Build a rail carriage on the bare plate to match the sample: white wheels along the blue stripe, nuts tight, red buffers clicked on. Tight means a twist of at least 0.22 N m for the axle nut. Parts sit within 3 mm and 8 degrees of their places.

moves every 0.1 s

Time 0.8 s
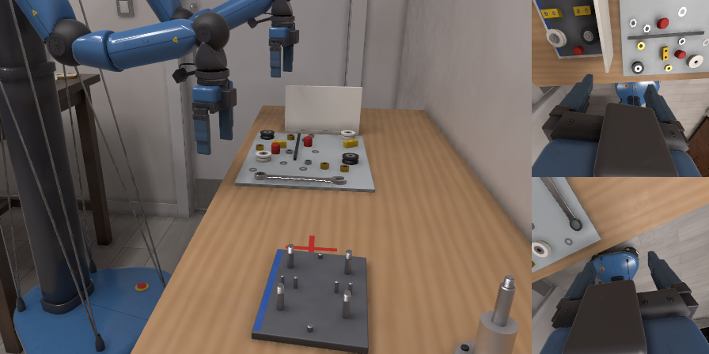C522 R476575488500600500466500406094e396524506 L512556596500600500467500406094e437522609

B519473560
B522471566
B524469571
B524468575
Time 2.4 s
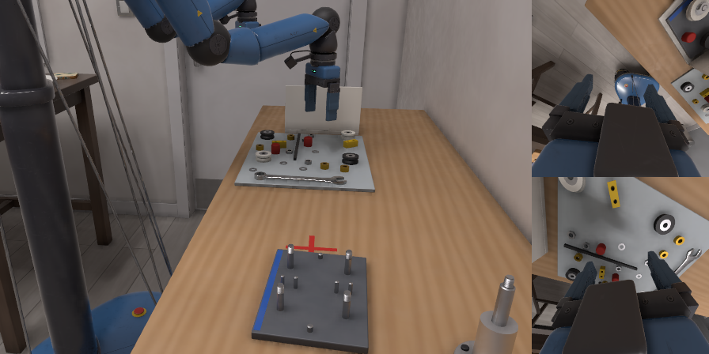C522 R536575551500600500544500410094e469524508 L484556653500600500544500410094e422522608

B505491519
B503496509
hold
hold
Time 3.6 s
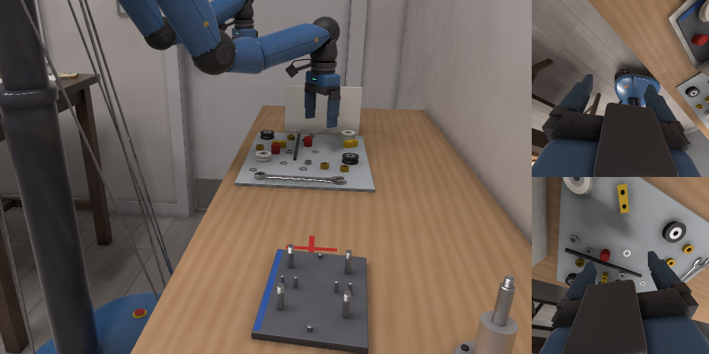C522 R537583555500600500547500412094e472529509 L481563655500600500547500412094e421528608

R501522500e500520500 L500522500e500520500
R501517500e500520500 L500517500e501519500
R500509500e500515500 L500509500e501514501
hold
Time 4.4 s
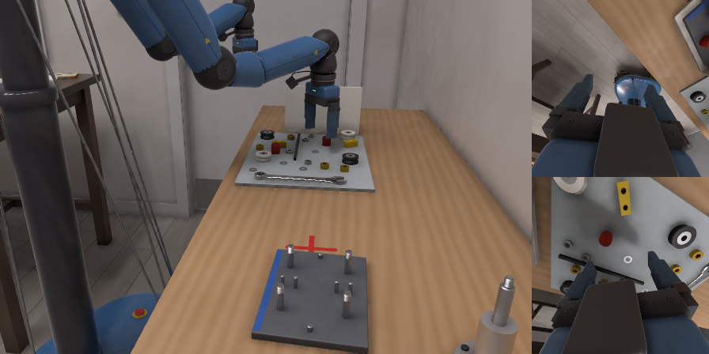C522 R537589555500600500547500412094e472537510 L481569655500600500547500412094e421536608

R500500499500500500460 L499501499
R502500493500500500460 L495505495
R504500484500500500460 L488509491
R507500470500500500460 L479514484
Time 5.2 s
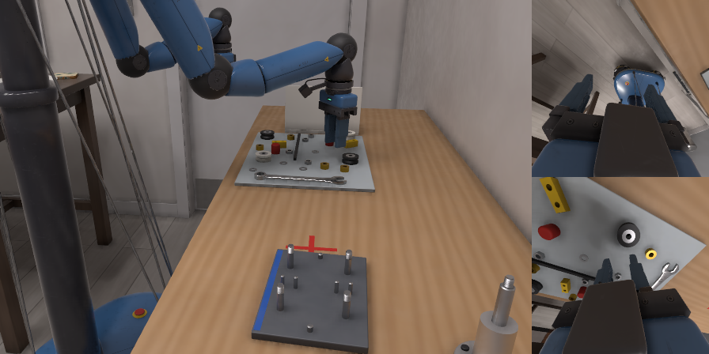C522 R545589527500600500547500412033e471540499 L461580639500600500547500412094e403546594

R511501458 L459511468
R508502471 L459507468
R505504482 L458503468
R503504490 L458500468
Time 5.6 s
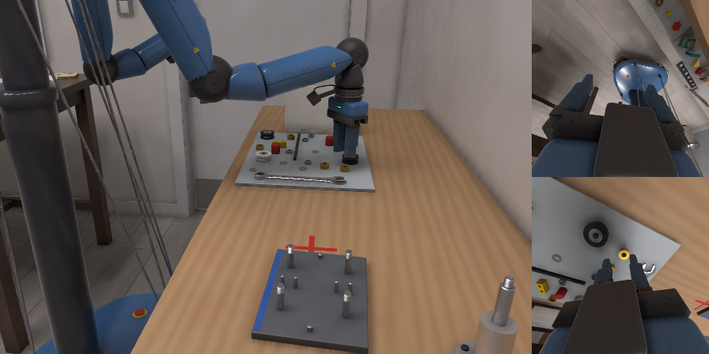C522 R548590516500600500547500412033e472541494 L442582624500600500547500412094e384549579

R501503496 L459499469
R500501499 L462501471
L467505474
L477505482
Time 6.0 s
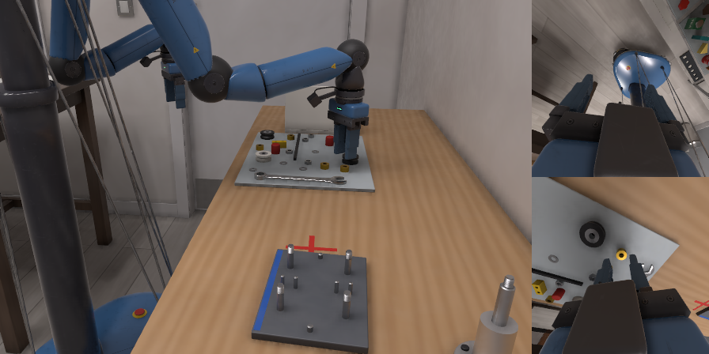C522 R548591515500600500547500412033e472541494 L426583612500600500547500412094e367546565

L486503489
L493502495
hold
hold
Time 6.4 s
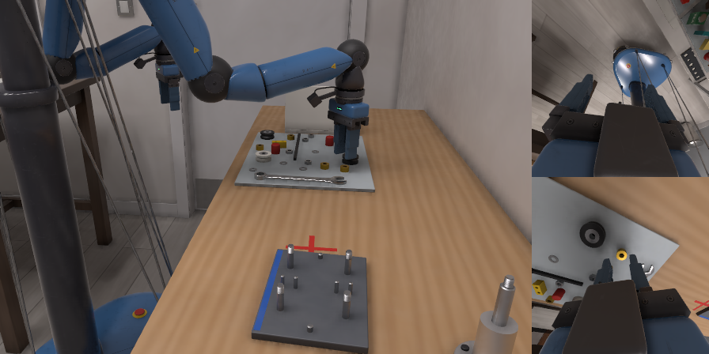C522 R548591515500600500547500412033e472541494 L424584610500600500547500412094e363544562

hold
R500504499
R501509499
R501515499
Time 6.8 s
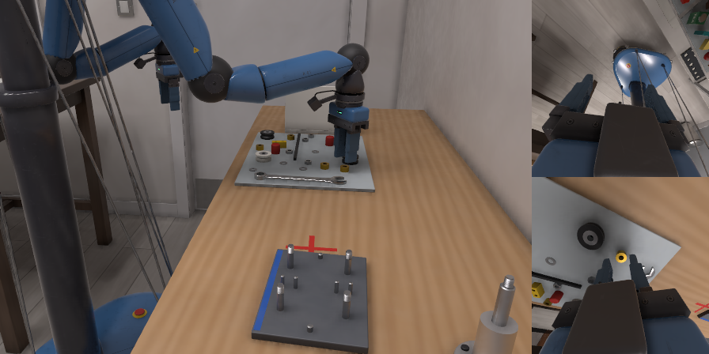C522 R548593515500600500547500412033e472541494 L424584610500600500547500412094e363544562

R501518499
R500516499
R500510500
R500505500
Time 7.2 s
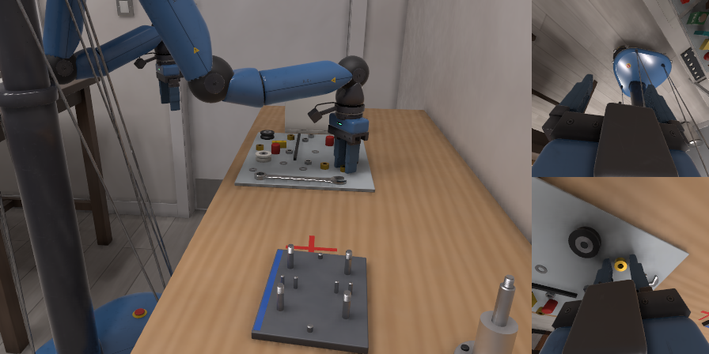C522 R549600515500600500547500412033e472541494 L424584610500600500547500412094e363544562

R499501500
hold
R500499500500500500467
R500500500
hold
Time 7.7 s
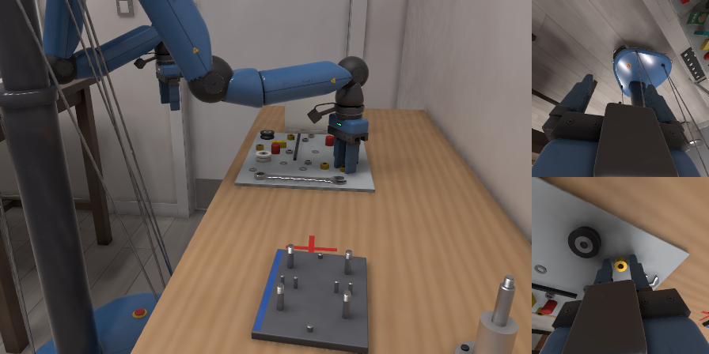C522 R549600515500600500547500412033e472541494 L424584610500600500547500412094e363544562

hold
hold
hold
hold
hold
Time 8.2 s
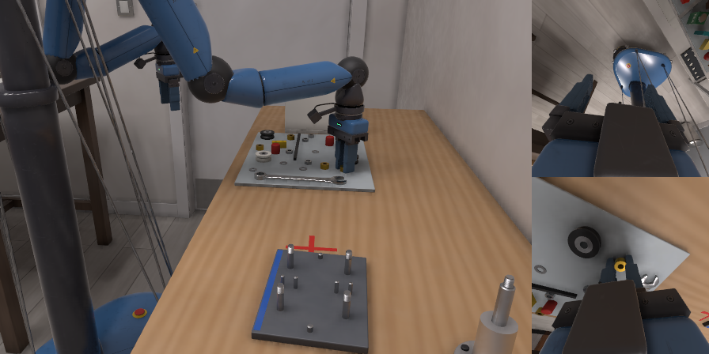C522 R549600515500600500547500412021e472541494 L424584610500600500547500412094e363544562

R500486500
R500472498
R498468489
R496472477
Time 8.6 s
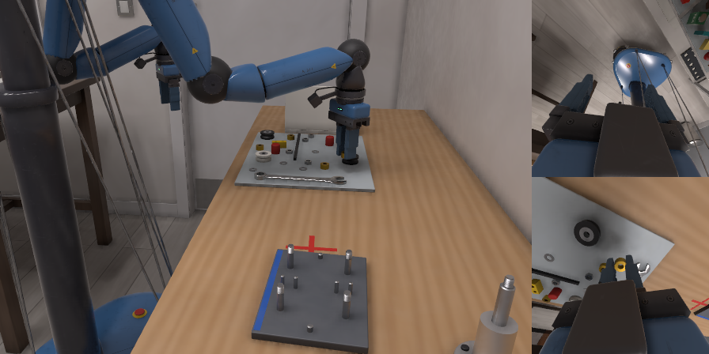C522 R548590513500600500547500412021e471541493 L424584610500600500547500412094e363544562

R494481459
R491491444
R490497437
R490500436
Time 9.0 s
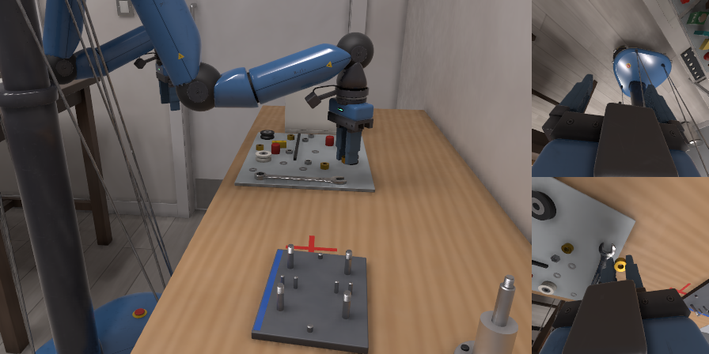C522 R545585487500600501547501412021e467543486 L424584610500600500547500412094e363544562

R490500436
R489500436
R490500436
R490500436
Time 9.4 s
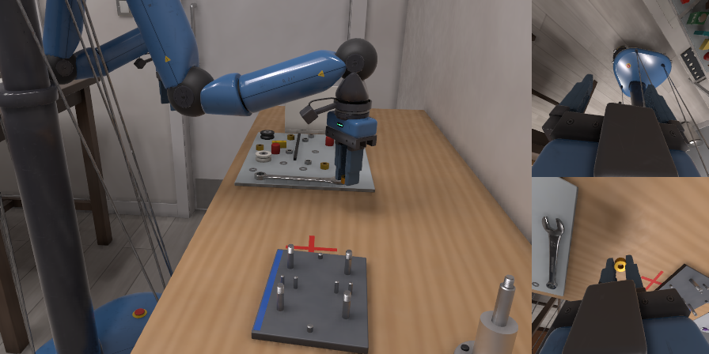C522 R540585458500600501547501412021e464544478 L424584610500600500547500412094e363544562

R490500435
R490500435
R490500436
R491500435
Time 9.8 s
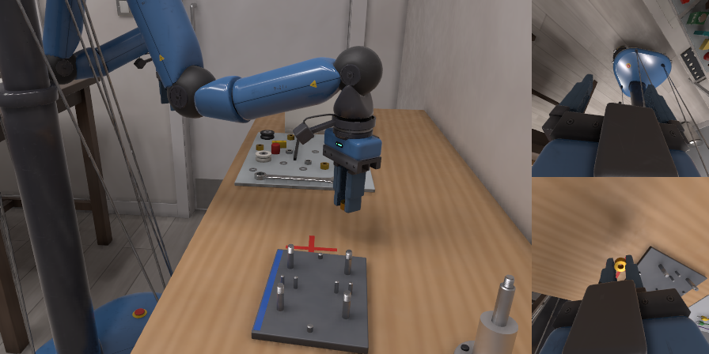C522 R536585430500600501547501412021e466542468 L424584610500600500547500412094e363544562

R491500435
R490499435
R490499437
R491500440
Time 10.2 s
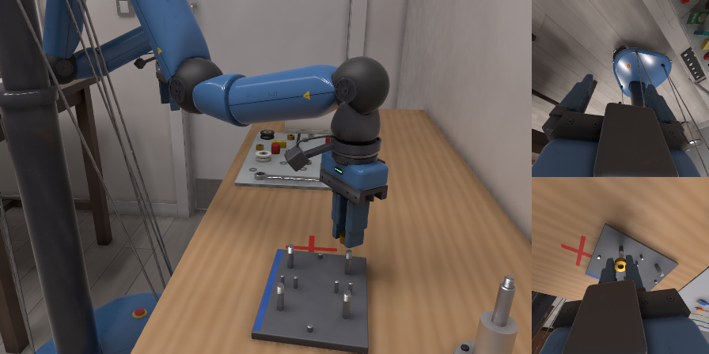C522 R531585401500600501547501412021e471536455 L424584610500600500547500412094e363544562

R492500447
R494500456 L500500500
R495501466
R496501475
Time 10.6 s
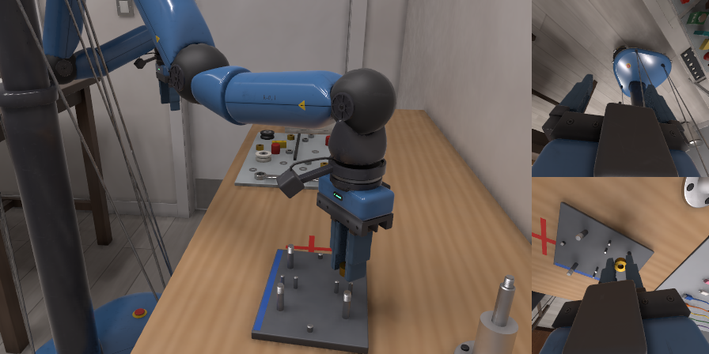C522 R529586383500600500547500412021e474529443 L424584610500600500547500412094e363544562

R498502483
R499503489
R499503494
R500502497
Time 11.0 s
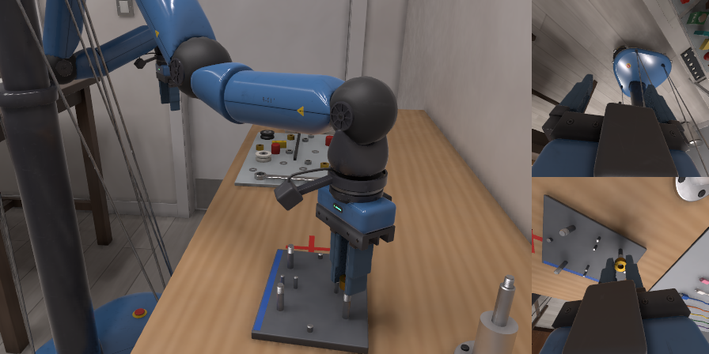C522 R528587379500600500547500412021e475526439 L424584610500600500547500412094e363544562

R500501499
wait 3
R500500500
hold
hold
R500501501
R500503501
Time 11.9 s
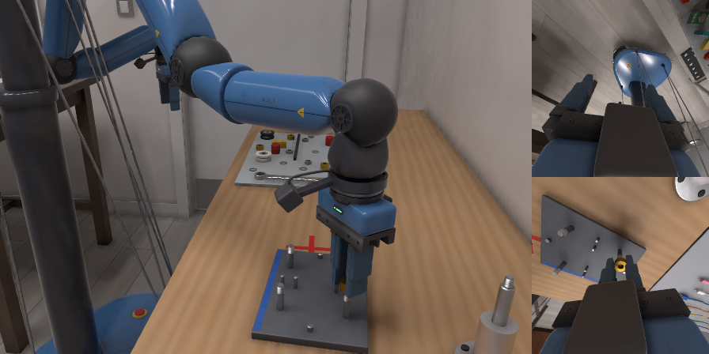C522 R528587379500600500547500412021e475526439 L424584610500600500547500412094e363544562

R500504501
R500503500
R500502500
R500502500
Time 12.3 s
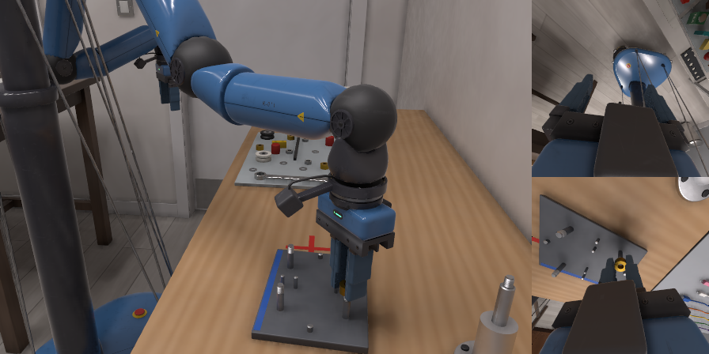C522 R528589379500600500547500412021e475526439 L424584610500600500547500412094e363544562

R500503500
R500503500
hold
hold
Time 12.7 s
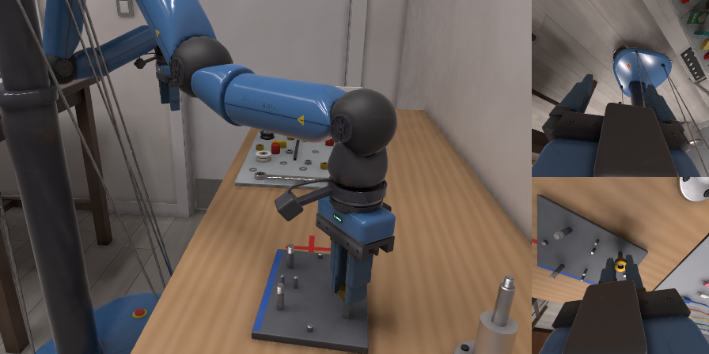C522 R528590379500600500547500412021e475526439 L424584610500600500547500412094e363544562

hold
R499504501
R499509501
R500514500
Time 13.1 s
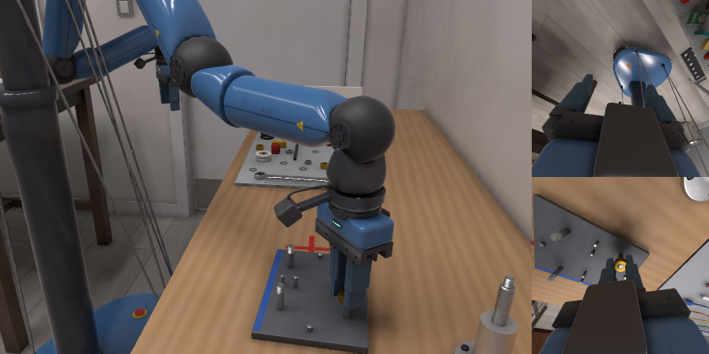C522 R528592379500600500547500412021e475526439 L424584610500600500547500412094e363544562

R500517500
R500517500
R500511500
R500504500
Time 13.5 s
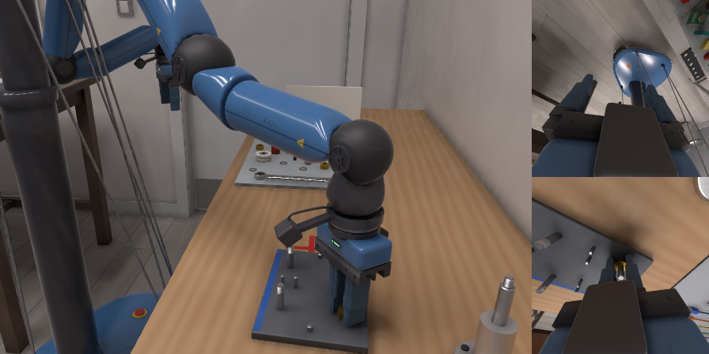C522 R528599379500600500547500412021e476525438 L424584610500600500547500412094e363544562

R499500500
hold
hold
R500500500500500500512
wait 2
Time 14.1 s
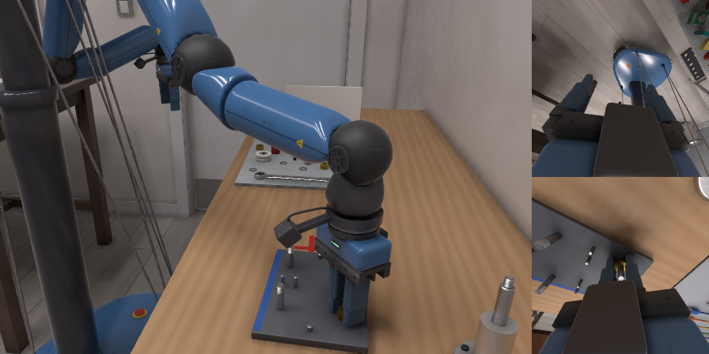C522 R528599379500600500547500412021e476525438 L424584610500600500547500412094e363544562

hold
hold
hold
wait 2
R500493500
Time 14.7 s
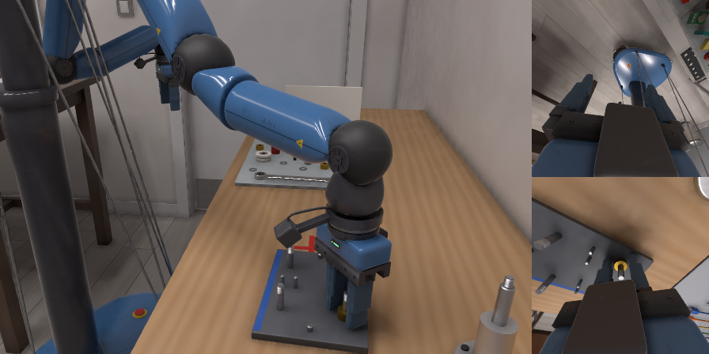C522 R528599379500600500547500412033e476525438 L424584610500600500547500412094e363544562

R500485500
R499477500
R499472503
R501476517
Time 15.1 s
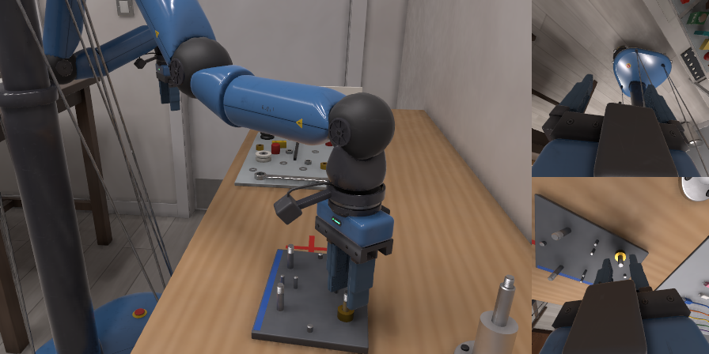C522 R528590379500600500547500412033e475527439 L424584610500600500547500412094e363544562

R503484533
R504492549
R504497560
R504500565
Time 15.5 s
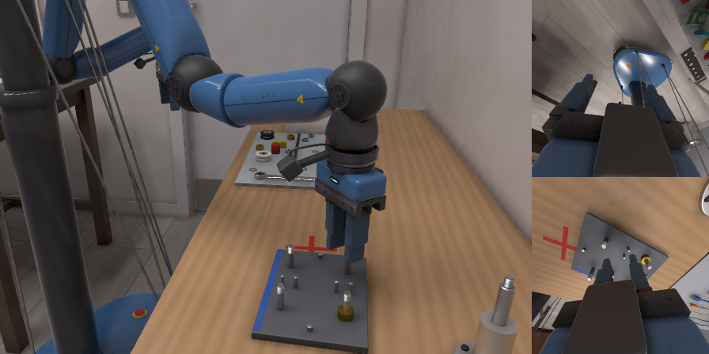C522 R530585399500600499547499412033e470536453 L424584610500600500547500412094e363544562

R504501566
R504501566
R505501565
R505501565
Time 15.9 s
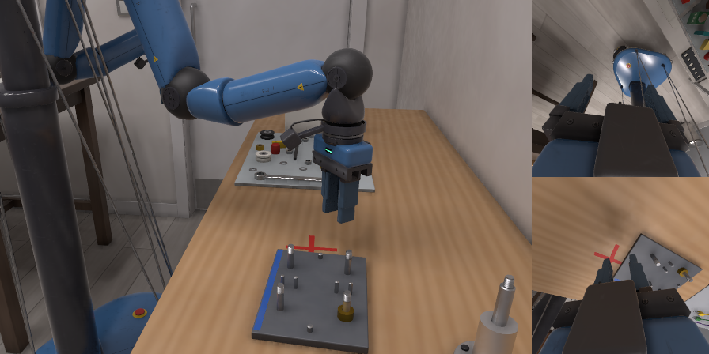C522 R531585425500600499547499412033e463543468 L424584610500600500547500412094e363544562

R504501566
R504501566
R505501566
R505501566
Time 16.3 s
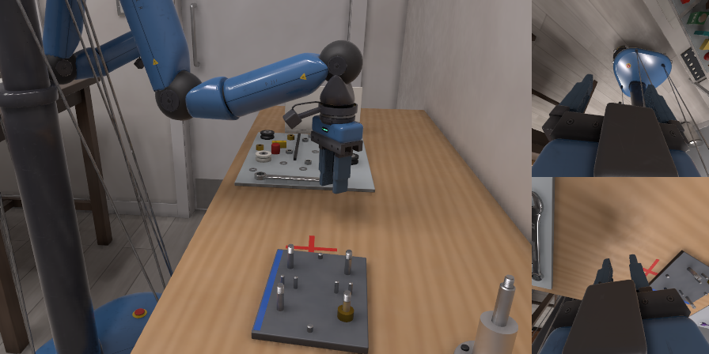C522 R533585457500600499547499412033e458546478 L424584610500600500547500412094e363544562

R504501566
R504501566
R505500566
R505500566
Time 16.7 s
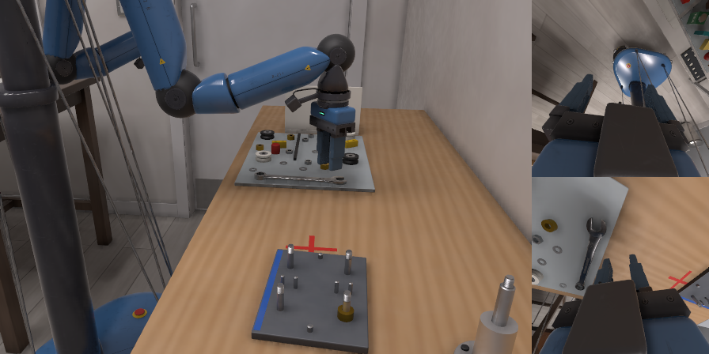C522 R535585486500600499547499412033e457546485 L424584610500600500547500412094e363544562

R505501565
R504505561
R503509554
R503512538
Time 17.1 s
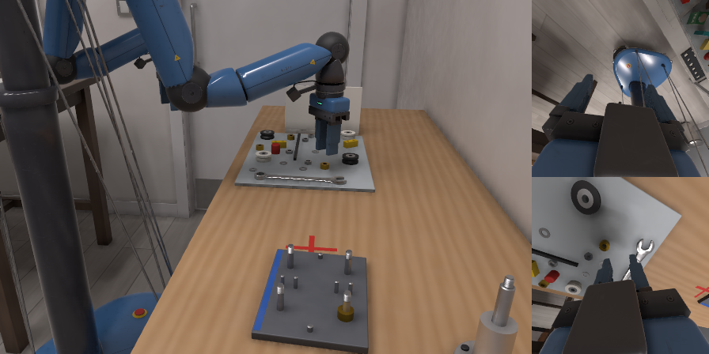C522 R536587513500600499547499412033e461545491 L424584610500600500547500412094e363544562

R502514523
R501512511
R500508504
hold
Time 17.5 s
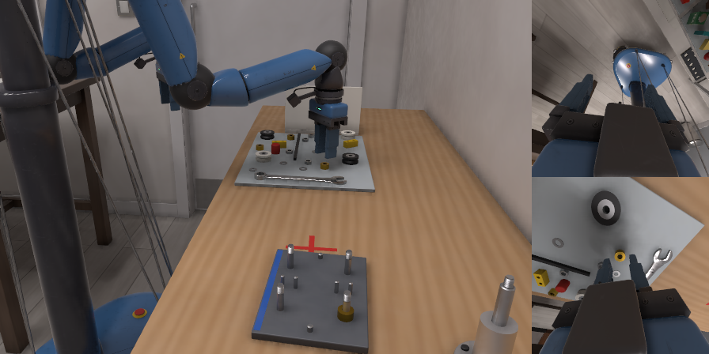C522 R537592519500600500547500412033e462544493 L424584610500600500547500412094e363544562

hold
hold
hold
hold
R500507500
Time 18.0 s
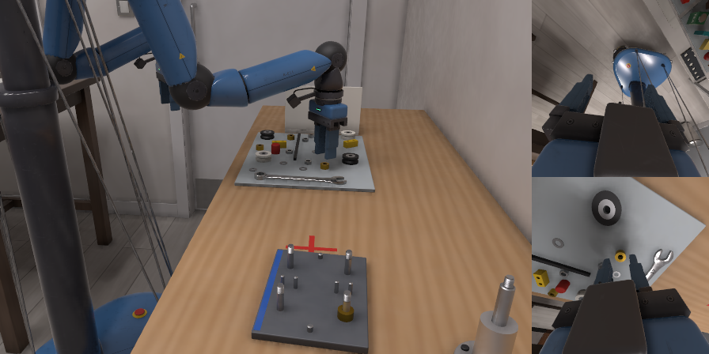C522 R537593519500600500547500412033e462544493 L424584610500600500547500412094e363544562

R500515500
R500517500
R500515500
R500509500
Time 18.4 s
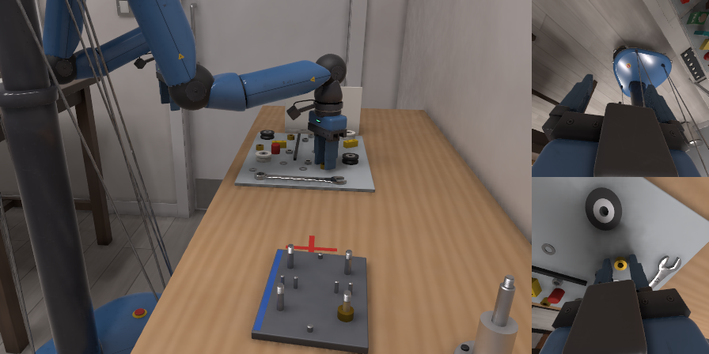C522 R537600519500600500547500412033e462544493 L424584610500600500547500412094e363544562

hold
hold
R500500500500500500467
hold
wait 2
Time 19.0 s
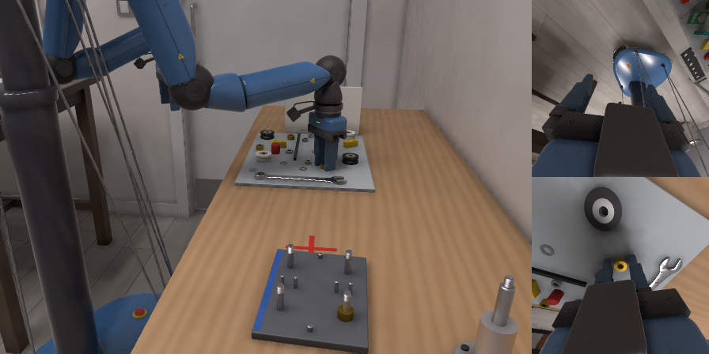C522 R537600519500600500547500412024e462544493 L424584610500600500547500412094e363544562

hold
hold
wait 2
R500486500
R499472498
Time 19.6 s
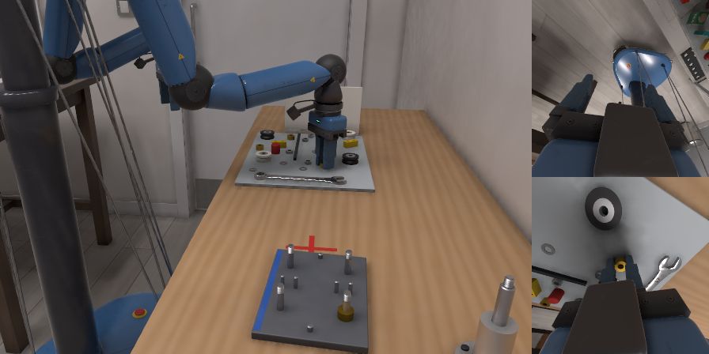C522 R537598519500600500547500412021e462544493 L424584610500600500547500412094e363544562

R497468489
R494472477
R490481460
R487491444
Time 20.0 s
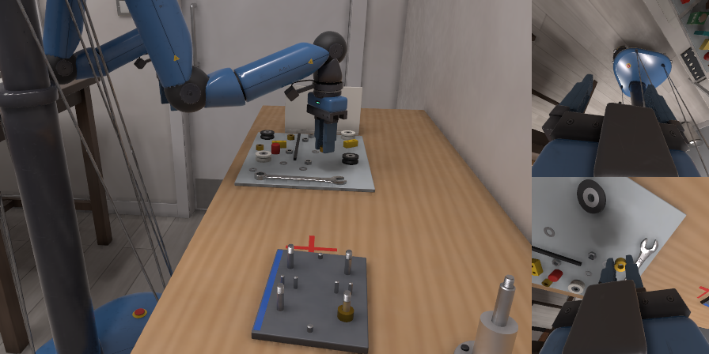C522 R535586509500600500547500412021e459545490 L424584610500600500547500412094e363544562

R485497437
R485500435
R485501436
R485500436
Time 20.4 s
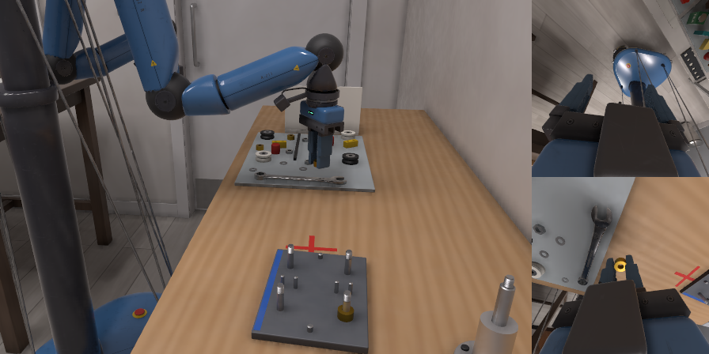C522 R528585480500600501547501412021e451547483 L424584610500600500547500412094e363544562

R485500436
R485501436
R485501435
R485500435
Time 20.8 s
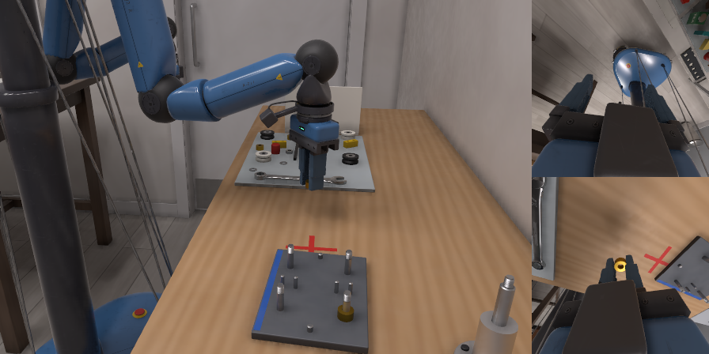C522 R522585452500600501547501412021e450547479 L424584610500600500547500412094e363544562

R485500435
R486500435
R485500435
R485500436
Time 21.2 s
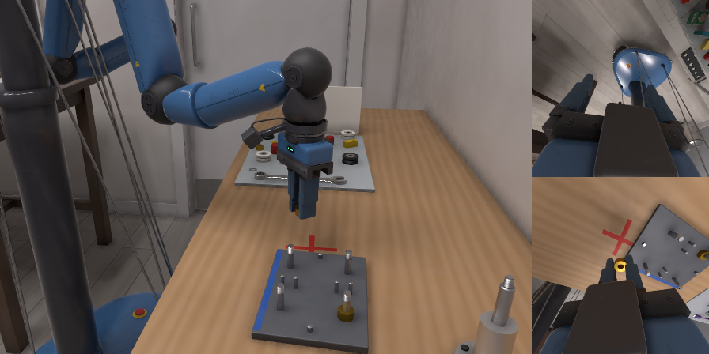C522 R515585423500600501547501412021e454546470 L424584610500600500547500412094e363544562

R486500437
R486500439
R488501446
R490501455
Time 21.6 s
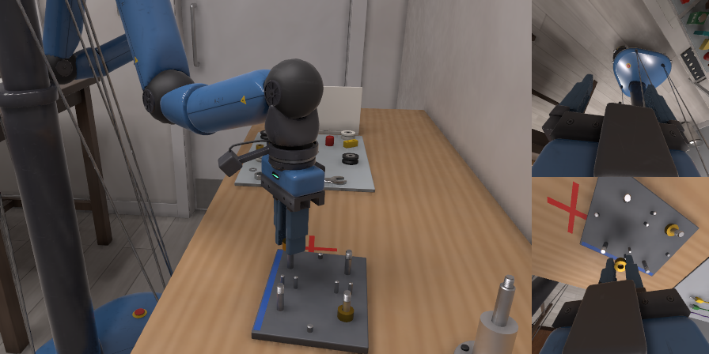C522 R509585397500600501547501412021e459541457 L424584610500600500547500412094e363544562

R492501465
R494501474
R496502482
R497503488
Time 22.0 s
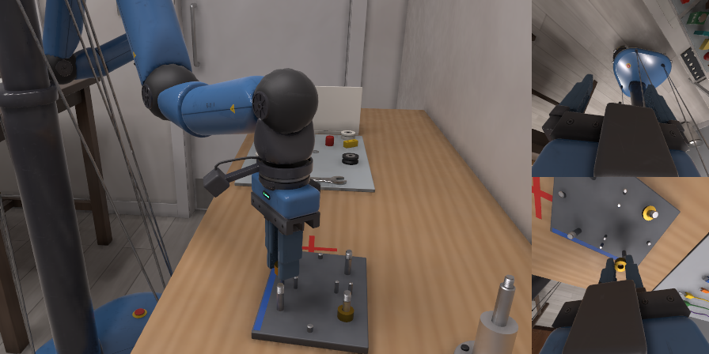C522 R507586385500600500547500412021e460538449 L424584610500600500547500412094e363544562

R498504493
R500503497
hold
hold
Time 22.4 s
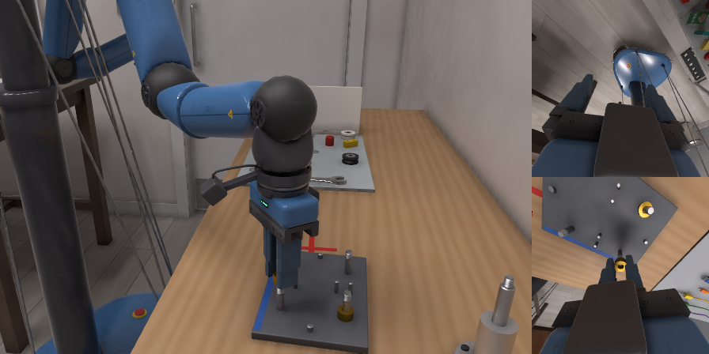C522 R506587383500600500547500412021e461537448 L424584610500600500547500412094e363544562

hold
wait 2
R499502500
R499503501
R499503501
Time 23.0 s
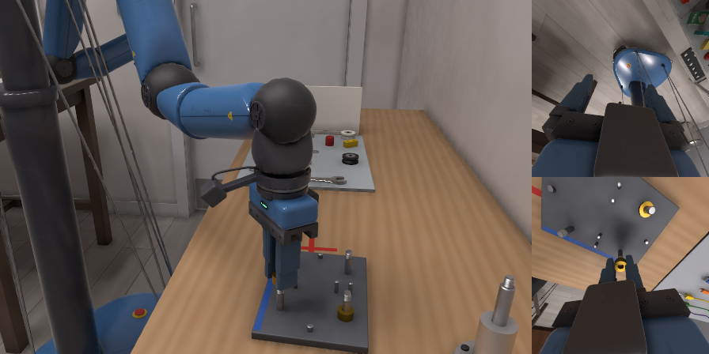C522 R506588383500600500547500412021e460538448 L424584610500600500547500412094e363544562

R500503500
R500503500
R500502500
R500503500
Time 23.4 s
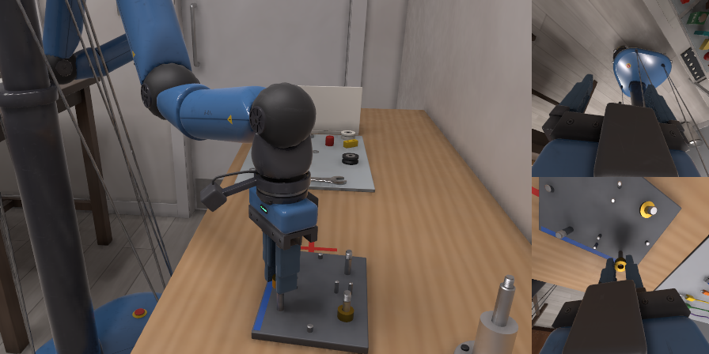C522 R506589383500600500547500412021e460538449 L424584610500600500547500412094e363544562

R500503500
hold
hold
hold
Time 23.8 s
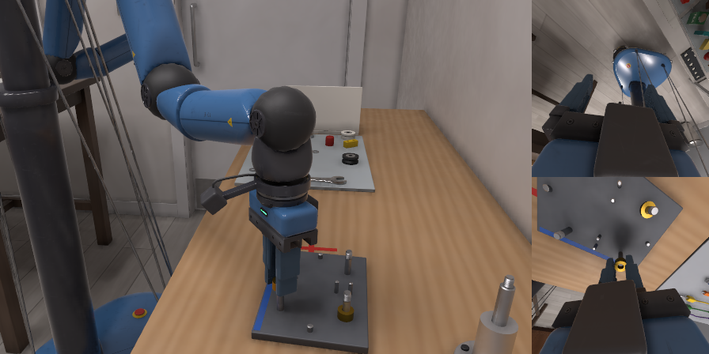C522 R506590383500600500547500412021e460538449 L424584610500600500547500412094e363544562

R500504500
R500509500
R500514500
R500517500
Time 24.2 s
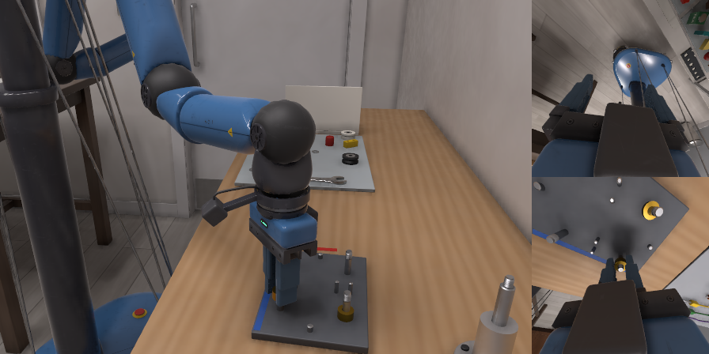C522 R506595383500600500547500412021e460538449 L424584610500600500547500412094e363544562

R500515500
R500510500
R500505500
hold
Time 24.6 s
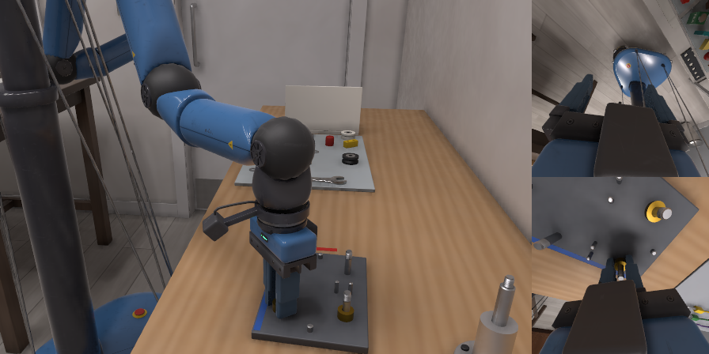C522 R506599383500600500547500412021e460538449 L424584610500600500547500412094e363544562

hold
R500500500500500500512
hold
hold
hold
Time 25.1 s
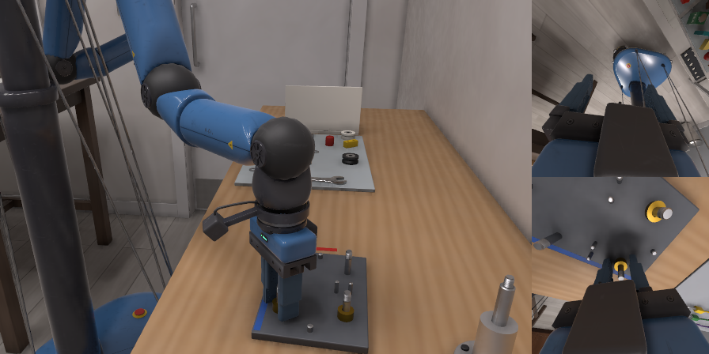C522 R506599383500600500547500412033e460538449 L424584610500600500547500412094e363544562

hold
hold
R500493500
R500485500
R500476500
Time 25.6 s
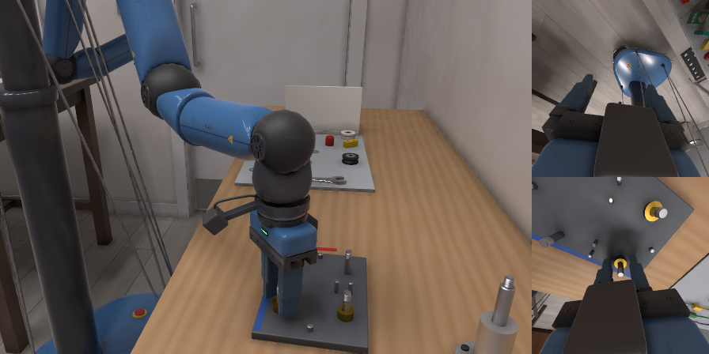C522 R506596383500600500547500412033e460538449 L424584610500600500547500412094e363544562

R499471503
R499475516
R498484533
R497493549
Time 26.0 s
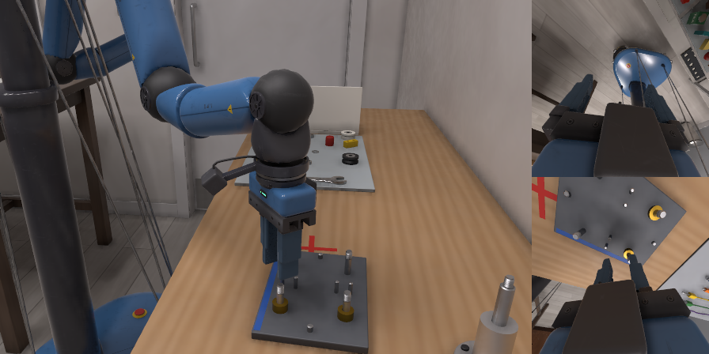C522 R506586388500600499547500412033e458541454 L424584610500600500547500412094e363544562

R497498561
R496500566
R496500566
R496501566
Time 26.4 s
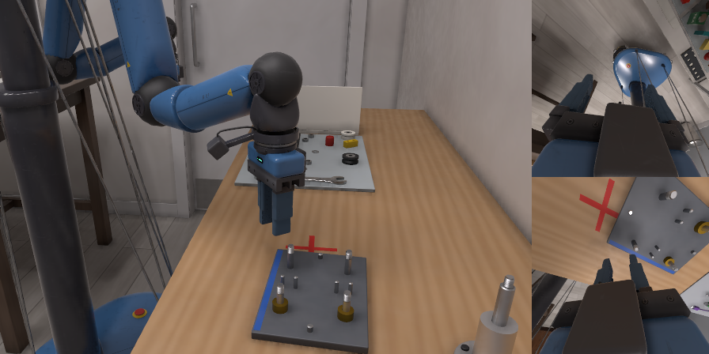C522 R504585415500600499547499412033e448547472 L424584610500600500547500412094e363544562

R496501567
R496501566
R496501566
R498501566
